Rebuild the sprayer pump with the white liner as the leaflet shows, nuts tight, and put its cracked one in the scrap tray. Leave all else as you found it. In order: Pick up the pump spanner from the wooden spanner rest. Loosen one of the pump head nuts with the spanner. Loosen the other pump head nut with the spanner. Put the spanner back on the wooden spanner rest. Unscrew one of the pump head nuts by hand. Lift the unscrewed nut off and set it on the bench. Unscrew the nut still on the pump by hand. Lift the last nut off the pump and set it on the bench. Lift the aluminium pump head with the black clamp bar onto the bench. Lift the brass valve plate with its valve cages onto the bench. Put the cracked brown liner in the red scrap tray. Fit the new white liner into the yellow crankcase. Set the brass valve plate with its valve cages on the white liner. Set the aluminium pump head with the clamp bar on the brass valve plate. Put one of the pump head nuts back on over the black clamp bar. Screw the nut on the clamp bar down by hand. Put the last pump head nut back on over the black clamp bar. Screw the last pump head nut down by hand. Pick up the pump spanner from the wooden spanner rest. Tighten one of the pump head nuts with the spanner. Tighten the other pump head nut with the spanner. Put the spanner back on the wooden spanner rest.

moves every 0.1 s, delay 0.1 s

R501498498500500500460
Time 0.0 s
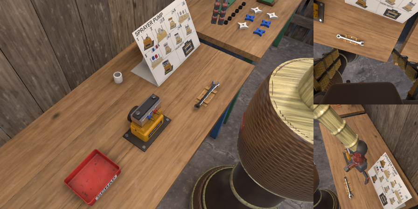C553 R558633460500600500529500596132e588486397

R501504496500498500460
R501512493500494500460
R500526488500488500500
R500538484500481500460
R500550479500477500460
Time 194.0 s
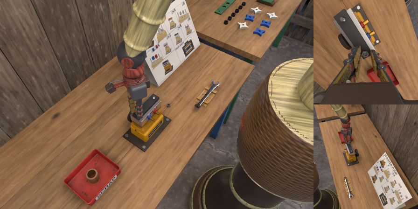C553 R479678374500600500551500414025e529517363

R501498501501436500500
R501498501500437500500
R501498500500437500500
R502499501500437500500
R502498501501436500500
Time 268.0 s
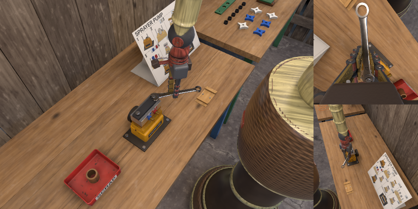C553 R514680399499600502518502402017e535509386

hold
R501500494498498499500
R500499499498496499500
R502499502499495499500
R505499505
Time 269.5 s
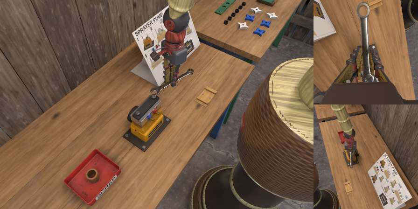C553 R509674410500600500564500423017e540505391

R473498525501458501500
R480500518501467501500
R489506510501480501500
R495510505501489501500
R499508501
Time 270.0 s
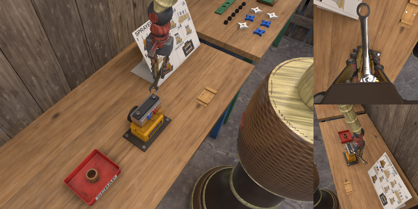C553 R498676420500600500595500470017e537511395

R500502500
hold
hold
hold
hold
R501498498
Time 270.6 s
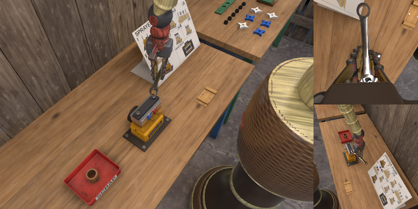C553 R498678420499600501596501472017e536513396

hold
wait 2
R501502500500499499500
R500506500500498499500
R500506499
R499502498500499501500
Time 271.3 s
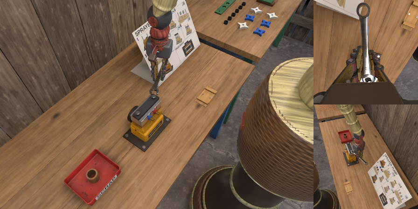C553 R498679420500600500596500473017e535514396

R500498495
R501498492
R501497490
R501498488
R501498489
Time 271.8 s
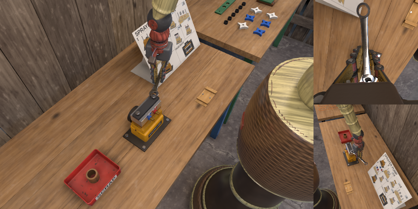C553 R498680418499600500596501474017e534515395

R502499491
R502498495
R502498497500501500500
R506498496499505500500
R511498495499509500500
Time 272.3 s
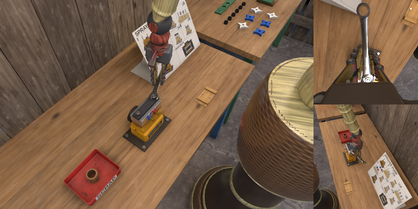C553 R498680415499600501596501473017e534514393

R514498493500512500500
R518498491499515499500
R522499488499517498500
R525499487498517497500
R523499487498513497500
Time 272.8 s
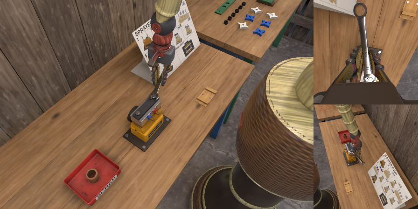C553 R499680414497600502591504460018e536512393

hold
R515500490
hold
hold
R519502487497509497500
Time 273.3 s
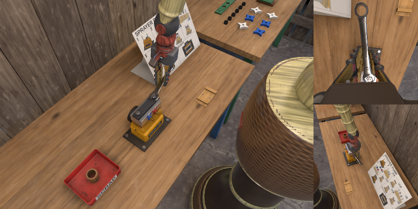C553 R502679414497600503588504453017e536511392

R522503485497512497500
R521503485497511497500
hold
hold
hold
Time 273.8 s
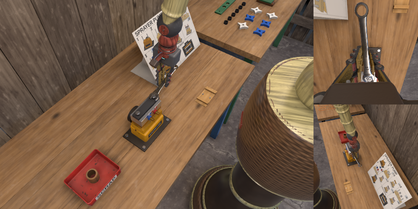C553 R503679413496600503584505446017e537510392

R518504485496506496500
R520506484496508496500
R520506484
hold
hold
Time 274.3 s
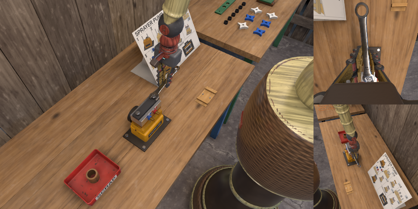C553 R504680412495600502582505443017e537510392

R519505483498506495500
R520505482498507495500
R520504482497506496500
hold
hold
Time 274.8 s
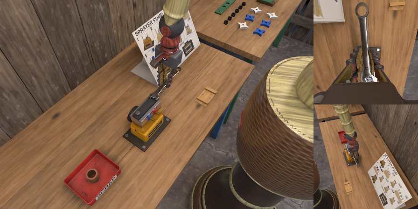C553 R505680412496600503580505440017e537510392

hold
R519504481497505496500
R521504480497507496500
R520504480497507495500
R520504480
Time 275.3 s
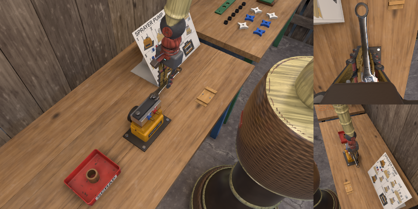C553 R505680412495600504578506437018e537510391

hold
hold
R516503484496502495500
R512502488496499495500
R508501492496497496500
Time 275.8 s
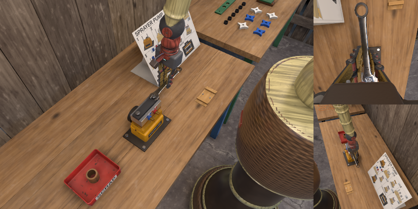C553 R505680412496600503578505438017e537510391

R504500495497496496500
R502499499497495497500
R500499503498495498500
R502499509
R505497514499497499500
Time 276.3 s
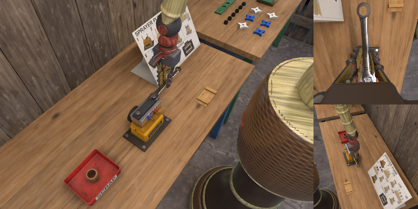C553 R505680412499600501582501443017e536512393

R506490513
R505482508500498500500
R507480504500494500500
R510485502500487500500
R516497503500476500500
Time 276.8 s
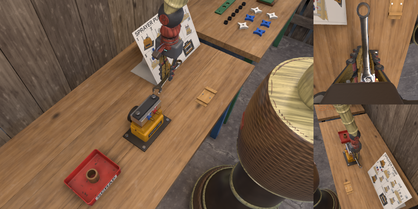C553 R507674417500600500585500448017e540508395

R523508505501465500500
R529519508501453500500
R532524509501446499500
R535527509500442499500
R534526508501442500500
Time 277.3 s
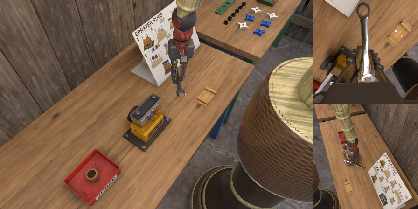C553 R520682421500600500598500518017e543511401

R535526508501442500500
R534525508501442500500
R534525508501443499500
R533525507501443500500
R533526507500443500500
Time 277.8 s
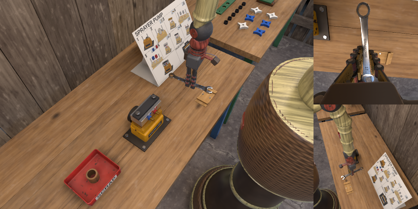C553 R536696426500600500539500592017e547522413

R533526508500442500500
R533525510501442500500
R533523508501444499500
R530522506501449499500
R522519505501462499500
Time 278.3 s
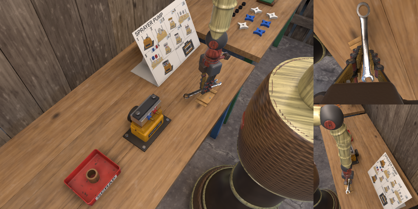C553 R553710430499600499444500583017e558535422

R514516503501475500500
R506512502501487500500
R503511500501494500500
R502510499501498500500
R502508499
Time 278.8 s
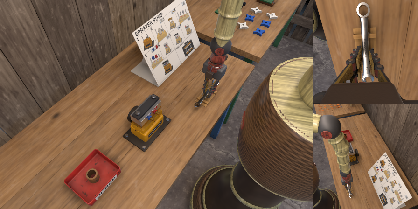C553 R558718432499600500420500561017e564544423

hold
R501500499
R501500499500500500500
hold
R501500499500500500517
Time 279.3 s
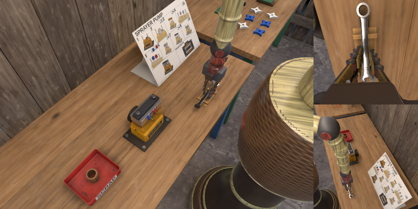C553 R558720431499600500420499560017e565547422

hold
hold
hold
hold
hold
hold
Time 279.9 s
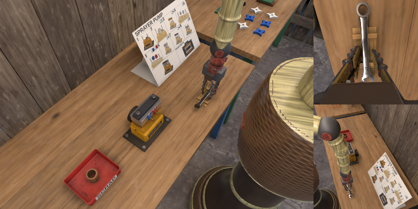C553 R558720432499600500420500560033e565547422

hold
R501497498
R500490498
R500480499
R500469500
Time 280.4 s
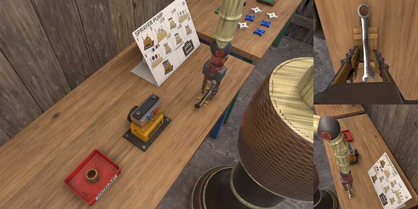C553 R558718431499600500420500560034e565546422

R501462499
R502459498
R501458498
R501459498
R501461499
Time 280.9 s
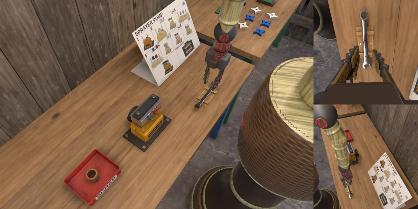C553 R558699432499600501420499560034e565529421

R502468498
R502477497
R501488497
hold
hold
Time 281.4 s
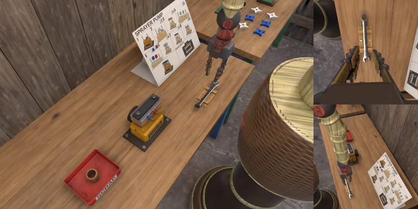C553 R558688431499600500420499560034e565515421

R501499499
hold
hold
hold
hold
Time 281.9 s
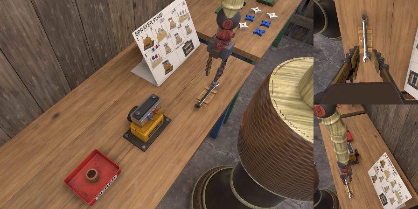C553 R558688432499600500420499560034e565515422

hold
hold
hold
hold
hold
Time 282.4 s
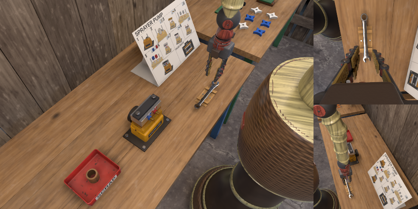C553 R558688432499600500420500560034e565515422

done
